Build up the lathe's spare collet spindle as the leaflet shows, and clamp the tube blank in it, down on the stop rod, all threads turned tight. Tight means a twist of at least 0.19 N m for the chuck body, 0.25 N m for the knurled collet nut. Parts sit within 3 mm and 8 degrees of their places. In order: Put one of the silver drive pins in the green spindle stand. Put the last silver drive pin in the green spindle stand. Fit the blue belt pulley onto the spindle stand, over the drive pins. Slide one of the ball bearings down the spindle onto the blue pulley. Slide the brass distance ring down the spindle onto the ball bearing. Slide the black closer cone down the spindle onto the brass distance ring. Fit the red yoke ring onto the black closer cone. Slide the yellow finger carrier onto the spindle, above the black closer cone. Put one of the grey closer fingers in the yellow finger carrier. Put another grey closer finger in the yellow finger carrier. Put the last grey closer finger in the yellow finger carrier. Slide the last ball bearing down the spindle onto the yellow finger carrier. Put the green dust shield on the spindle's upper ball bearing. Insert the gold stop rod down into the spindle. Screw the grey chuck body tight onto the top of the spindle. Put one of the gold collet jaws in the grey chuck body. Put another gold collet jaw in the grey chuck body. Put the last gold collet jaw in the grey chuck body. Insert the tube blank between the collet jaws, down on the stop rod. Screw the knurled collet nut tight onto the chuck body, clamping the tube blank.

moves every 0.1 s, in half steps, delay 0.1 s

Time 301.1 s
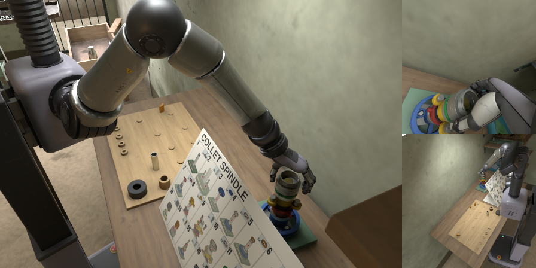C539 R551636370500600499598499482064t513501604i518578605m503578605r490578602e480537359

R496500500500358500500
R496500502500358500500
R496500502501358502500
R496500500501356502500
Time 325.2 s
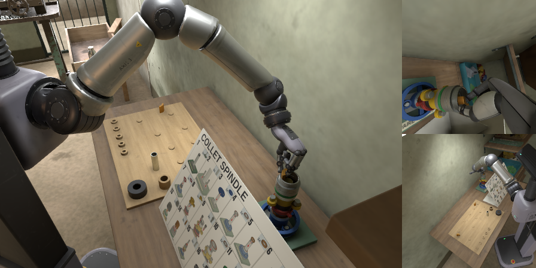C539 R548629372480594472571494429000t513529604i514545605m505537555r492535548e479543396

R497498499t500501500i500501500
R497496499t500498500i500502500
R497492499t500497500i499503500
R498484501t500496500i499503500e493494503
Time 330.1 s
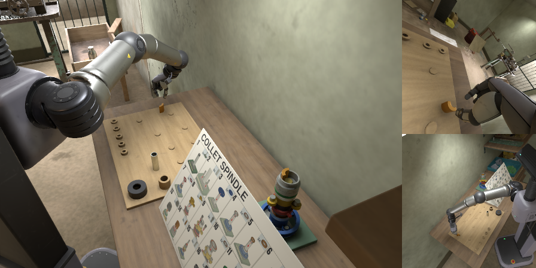C539 R454659515500600500412500547013t513521605i512558606m506536562r492534555e445581449

R498560496
R499558498
R499546498
R499534498
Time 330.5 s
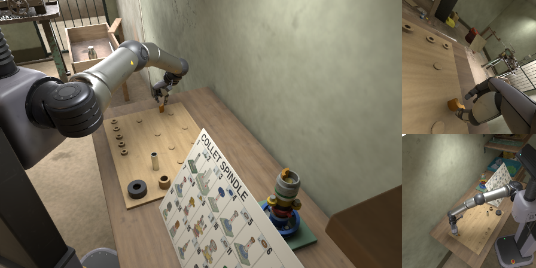C539 R454668515500600500412500547013t513521605i512558606m506536562r492534555e447587449

hold
R497508499
R497502499
hold
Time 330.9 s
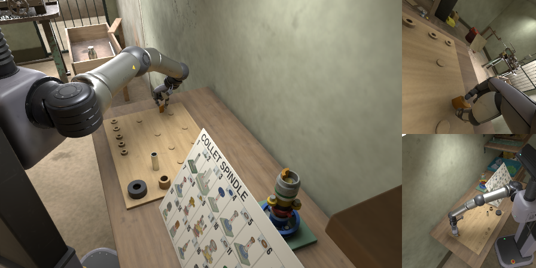C539 R454672514500600500412500547013t513521605i512558606m506536562r492534555e447591449

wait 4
R498498496
hold
hold
hold
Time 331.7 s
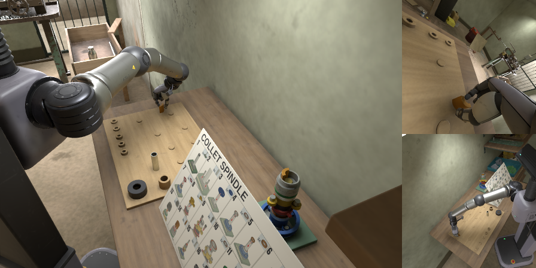C539 R454672514500600500412500547013t513521605i512558606m506536562r492534555e447591449

Rt500504500i500495500
Rt500505500i501494500
Rt500505500i501494500
Rt500505500i501493500
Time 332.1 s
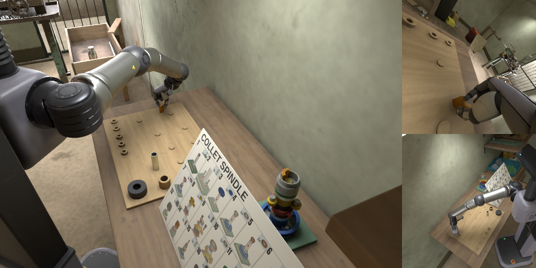C539 R454672514500600500412500547007t513525605i513553606m506536562r492534555e447591449

Rt500504500i501494500
Rt500504500i501494500
Rt500505500i501493499
Rt500501499i500497499
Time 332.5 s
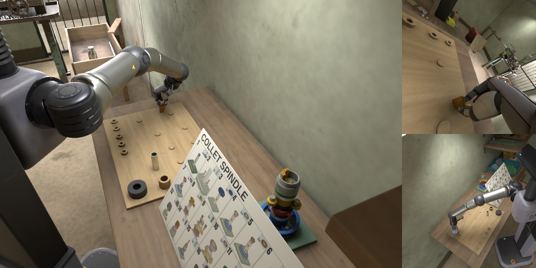C539 R454672514500600500412500547001t513529605i514548606m505537562r492534555e447591449

Rt500505498i500494497m500500499r500500499
Rt501507497i501493497m500500497r500500497
R497496499t501508498
R497482499i501493498m500500497
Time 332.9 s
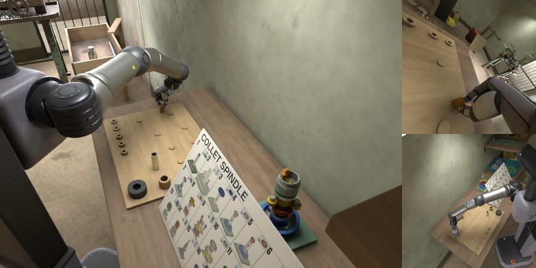C539 R454672514500600500412500547000t513529604i514546605m506537560r492534553e447591449

R497466499m500500497r500500498
R498442496r500500498
R502420495e482432499
R509396481500506500500m500500497r500500498
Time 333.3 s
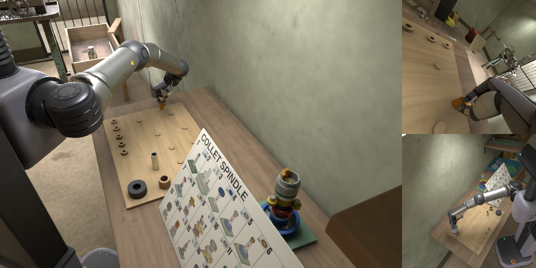C539 R454666514500600500412500547000t513530604i514546606m506537557r492534551e447587449

R521380464500514500500
R535376441500522500500
R546384422500526500500m500501499r500501499e486370458
R555398408500526500500e491382451
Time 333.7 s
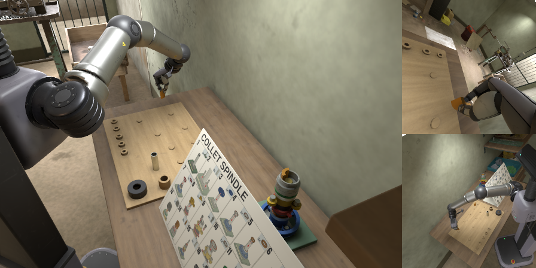C539 R458648508500600501416500554000t513530604i514546606m506537555r492534549e444569447

R562410398498528501500e495396445
R567422391498528501500e503408442
R569430386498530501500e508418439
R572438382500530500500e513428440
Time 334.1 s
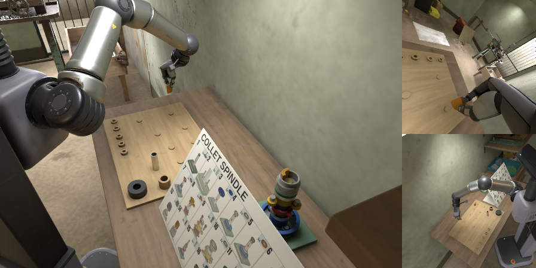C539 R468634492500600501425500566000t513530604i514546606m506538554r492535549e443550438

R574444382500528500500e515438441
R573450380498528501500e518448442
R575456379498528501500e520456443
R575460379498528501500e525462443
